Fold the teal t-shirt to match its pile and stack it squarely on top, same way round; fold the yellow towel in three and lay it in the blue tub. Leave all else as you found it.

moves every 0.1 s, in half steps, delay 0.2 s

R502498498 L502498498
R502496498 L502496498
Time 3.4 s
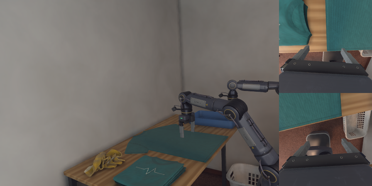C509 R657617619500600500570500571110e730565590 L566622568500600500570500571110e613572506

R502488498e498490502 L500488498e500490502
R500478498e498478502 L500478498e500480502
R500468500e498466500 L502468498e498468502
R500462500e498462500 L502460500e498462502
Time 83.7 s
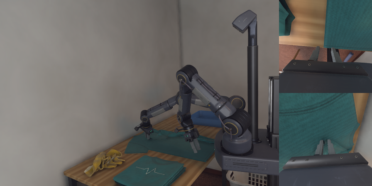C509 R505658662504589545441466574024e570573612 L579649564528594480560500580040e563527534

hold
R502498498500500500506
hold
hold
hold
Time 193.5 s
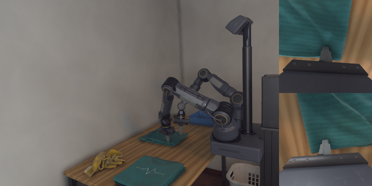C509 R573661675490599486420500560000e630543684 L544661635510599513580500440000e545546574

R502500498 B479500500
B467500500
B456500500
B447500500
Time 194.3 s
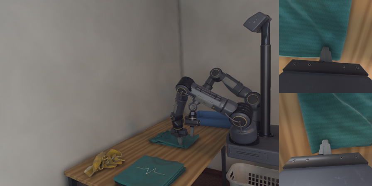C509 R598661657490599486420500560000e655543666 L569661617510599513580500440000e570546555

B433500500
B435500500
B442500500
B448500500
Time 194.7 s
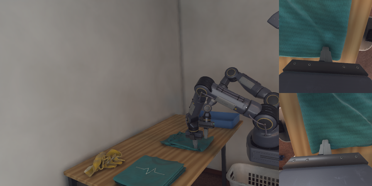C509 R621661640490599486420500560000e678543649 L591661600510599514580500440000e593546538

B458500500
B468500500
B480500500
hold
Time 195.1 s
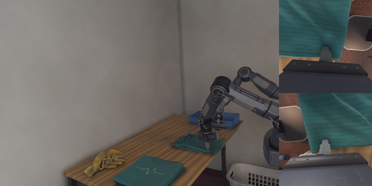C509 R635661629490599486420500560000e692543638 L606661589510599514580500440000e607546528

hold
hold
hold
hold
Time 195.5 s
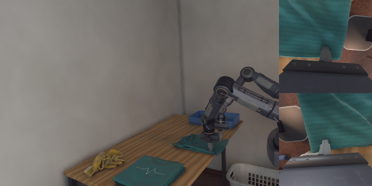C509 R637661628490599486420500560000e694543637 L607661588510599513580500440000e609546526

hold
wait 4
R502482498502500502500 L502482498502500502500
R502464500503500505500 L502464498505500505500
R506442501507500509500 L502440498507500507500
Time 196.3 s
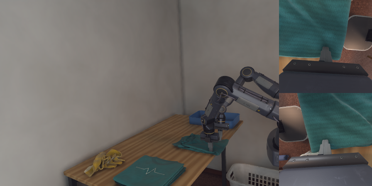C509 R637660627490599487420500560000e695542636 L607660588510599514580500440000e610545526

R510428501508500511515 L503428496507500509515
R514422502510500512500 L503422494508500515500
R516422504514500512535 L502422488509500520535
R521424507518502513500 L501424482509498522500
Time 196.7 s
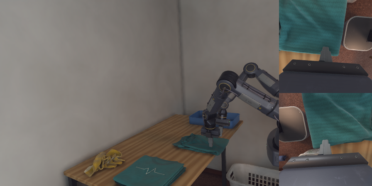C509 R638648628483598491420492560000e703531632 L608648587504598518580507440000e616534520

R525424508520502515540 L498426473509498522537
R531424511520502515532 L499426467507498523500
R533430511518502513525 L499428465507498521517
R527444508515502508500 L500442472506498517500
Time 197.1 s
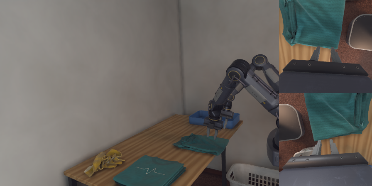C509 R643633630473596504423476559042e715518623 L607633583489596525578524442050e628520512

R519458507511500506500 L497458477504500511500
R510478503 L500480488501500504500
L501492496500500502500
hold
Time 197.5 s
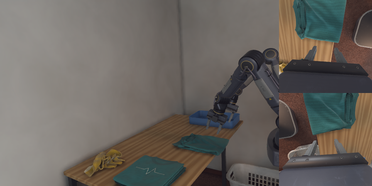C509 R648622632468594514425466557060e724513617 L607622578478594528575534444060e635514505

hold
L502500498
R502506498e500508500 L502508498e498510500
R502522498e500524500 L500522498e496524499
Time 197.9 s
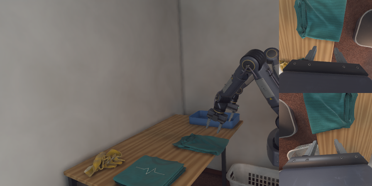C509 R648622632468594513425466556060e723513617 L607622578478594528575534444060e635514505

R500538498e498538502 L500538498e498540502
R500550498e493546503 L502550500e497546506
R500552498e492546501 L502552500e497548508
R502550498e494546501 L502550498e497546506
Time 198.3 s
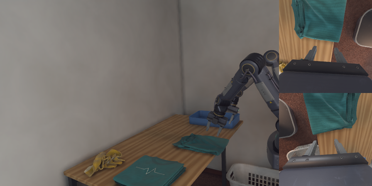C509 R647629631468594513425466556060e723520617 L607629578478594527575534443060e635521505

R502542498e500544500 L500542498e498544500
R502540500e502544500 L502542498e500544500
R500540500e500544500 L500540498e500544500
R500540500e500544500 L502540498e500544500
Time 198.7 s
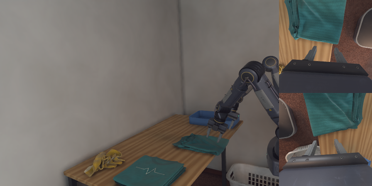C509 R648639631468594513425466556060e722529617 L607639578478594528575534444060e634531506

R502536498e504544501 L500536498e501544496
R502524498e510536499 L502526498e501538492
Le501520494
hold
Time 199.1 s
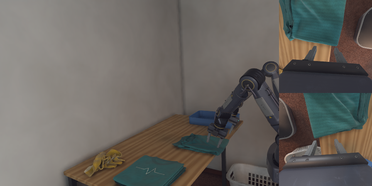C509 R648646631468594513425466556060e723537617 L607647577478594527575534443060e635539505

L500498500
hold
hold
hold
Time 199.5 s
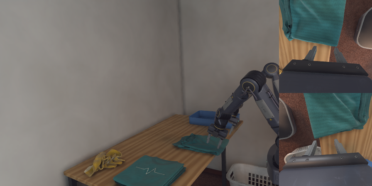C509 R648646631468594513425466556060e724538617 L607647578478594527575534443060e635540505

Re492496487
Re485492478
R500500498e484490473
Re484492473
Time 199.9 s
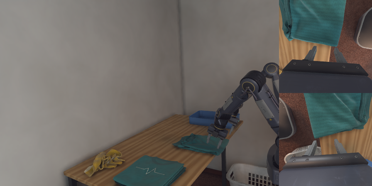C509 R648647631468594513425466556060e722537615 L607647578478594527575534444060e635540505

Re486494474
R504498501504500503520e490492474 L501498496501500504520
R512498504507502507500e498490475 L500498488505498509500
R519498509512504512500e501486468 L499498480508498515500
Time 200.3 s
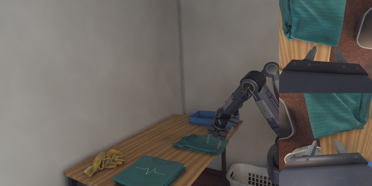C509 R648647632467593514425465556060e720535609 L607647577477593528575535444060e635539505

R525502512518504517500 L496500473511496522500
R525504510521502519500 L496500473512496526500
R523504505520502517500 L500502476511498524500
R519502505518504515500 L501504480509498520500
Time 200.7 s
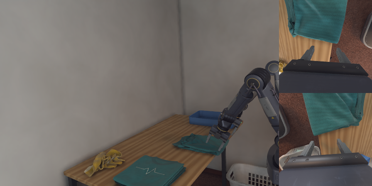C509 R653647634456586527431449552080e719532600 L606647572462586534569551449080e643535505

R516504504518504517500 L501506482509496522500
R512506502521504519500 L500506484512496526500
R510506499523504522500 L501506490516498527500
R506508499523502526500 L503510494518500527500
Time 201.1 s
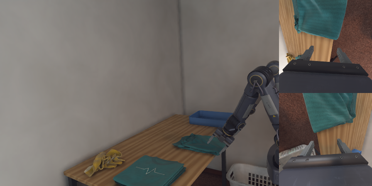C509 R655649634449577537439437547080e705534581 L606648569449577538562563453080e643535507

R505514497520500527500e393574442 L504514499520500527500
R505522497520500527500e387592457 L508520501520500527500
R501526494521500525500e391604472 L508526501521500525500
R503530494519500525500e397614487 L508528503521500525500
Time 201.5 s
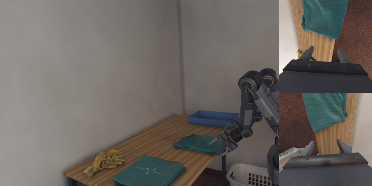C509 R656651634436560548452420537080e684549567 L607651568436561547548579463080e632543515

R501526494517500523500 L506526503517500523500
R501522496514498518500 L506520503514500518500e469570576
R501512496 L504510501508500511500e489540549
R502504498503500505500 L504502503e497516522
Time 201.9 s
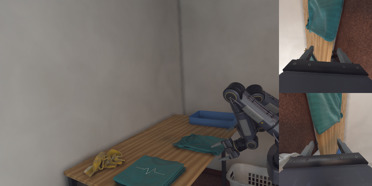C509 R656657633428544554465410527080e666570564 L608657569429545554536590473080e621558532

hold
hold
hold
hold
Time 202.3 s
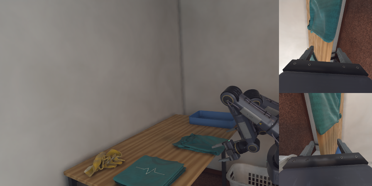C509 R656658633428542555467409525080e665573564 L608658569428542555534591475080e621560535

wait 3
R495504503 L499504504
R487510504498500500500 L496510512
R476512497 L498512526
R468508485 L503508537e512506526
R465504475500498500500 L512504542
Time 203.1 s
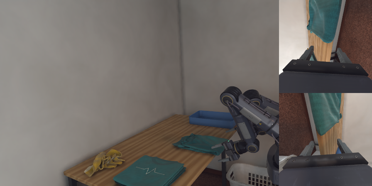C509 R654659633428542555467409526080e665573564 L607659570428542555534591475080e621562536

R468500471 L519500539
R475498474 L520498531
R483498481 L517500523
R492498489
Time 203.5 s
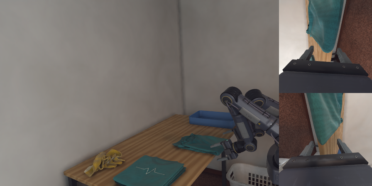C509 R647660629427542554466409526080e668571557 L610660579428542555534591475080e624562542

hold
hold
hold
R502500500500500500480 L502498500500500500480
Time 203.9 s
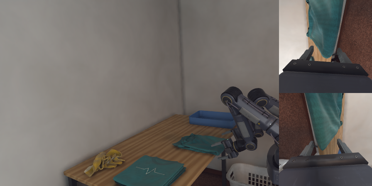C509 R645660626427543554466410526080e668570555 L611660581428542555534591475080e625563543

hold
hold
hold
hold
hold
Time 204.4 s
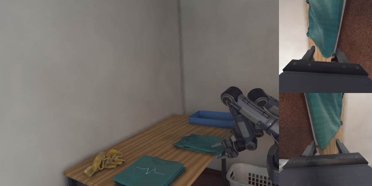C509 R645660627427543554466410526060e668570555 L611660581428542555534591475060e625563543

R500498500500500500480 L502498498500500500480
hold
hold
hold
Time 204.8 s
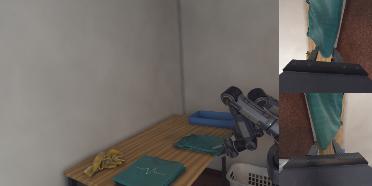C509 R645660627427543554466410526040e668570555 L611660581428542555534591475040e625563543

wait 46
R502498500500500500484 L500500500500500500490
L500500500500500500490
L502498500500500502490
R502500498 L502498500500500502492
L502498500500500500500
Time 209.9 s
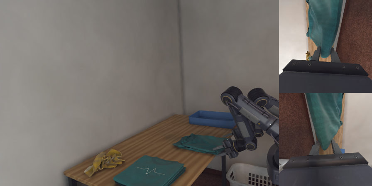C509 R645660627428543554466410526029e669570556 L611660581428542555534591475030e625563543

hold
L502498498
hold
hold
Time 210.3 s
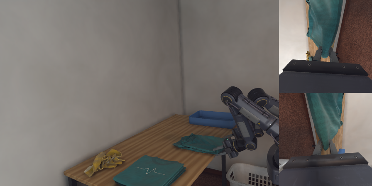C509 R645660627428543554466410526024e669570555 L611660581428542555534591475024e625563543

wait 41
R502498500500500500490 L502498500500500500490
hold
hold
hold
hold
L500500498500500500497
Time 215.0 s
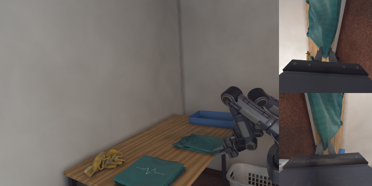C509 R645660627428543554466410526015e669570556 L611660581428542555534591475014e625563543

hold
hold
L502498500
R502500500500500500493 L502498500500500500494
R502500500500500500493 L502498500500500500494
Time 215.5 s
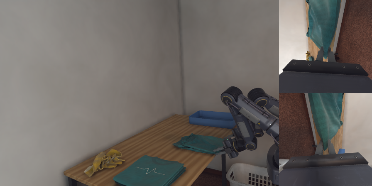C509 R645660627428543554466410526015e669570556 L611660581428543555534591475012e625563543

R500498498500500500493
R500498498500500502495
hold
hold
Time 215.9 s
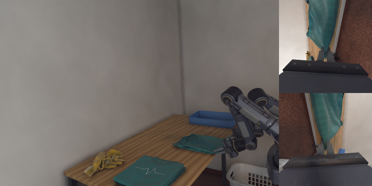C509 R645660627428543554466410526009e669570555 L611660581428543555534590474008e625562543

hold
hold
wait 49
R500488502498500498500 L500488500498500500500
R497474504497500493500 L497474504497500495500
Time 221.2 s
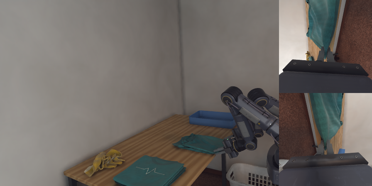C509 R645660627427543554466410526008e668570556 L611660581428543555534590474008e625562543

R495456505495500491500 L495456505493500491500
R493448507492500489500 L493448507492500489500
R493444507492502489500 L491442509492500489500
R491440509492502487500 L489440508492500489500
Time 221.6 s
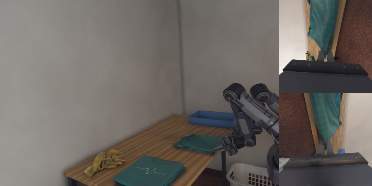C509 R644654627429547553462412528008e678557558 L610654582430548553538588471008e629551532

R491442509492500489500 L491442509492500489500
R489440508492500489500 L491440509492500489500
R491442509492502489500 L490442511492500489500
R489440508492502489500 L489440508491500491500
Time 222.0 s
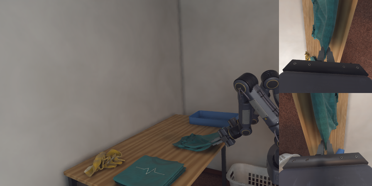C509 R642642629434556550455417534008e696541562 L608643584434556550545583466008e638540516

R491442509492500489500 L489442508491500491500
R489442508493500491500 L488440510493500491500
R489442508493500491500 L486440512493500491500
R489444508493500491500 L486442510493500491500
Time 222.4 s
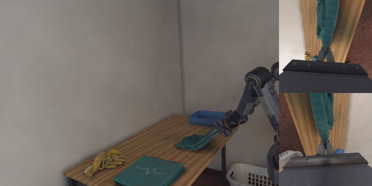C509 R639630631439564546448423538008e712532568 L605630586438564546551577461008e646534505

R488442510493500491500 L488442510493500491500
R488442510493500491500 L489442508493500491500
R487442508493500491500 L489442508493500491500
R487442508493500491500 L489442508493500491500
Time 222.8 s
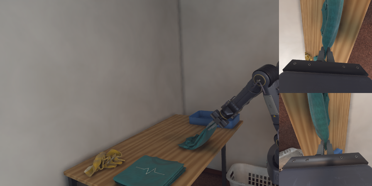C509 R636617634444571543443429542008e723529575 L602617588443571543556571458008e649533499

R489442508491500491500 L491442509493500491500
R490440511492500489500 L493440507491500491500
R493442509492498489500 L495442505491498491500
R493442509492498489500 L497442506492498489500
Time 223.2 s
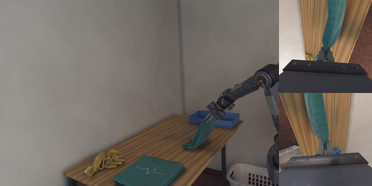C509 R634607635448576539439435546008e728528582 L599606590448576539561565455008e649533496

R493440509492496489500 L497442508492496489500
R493440509492496489500 L497442508492496489500
R492440511492496489500e479504507 L499440506490496488500
R495444509490496486500 L501442504490496488500
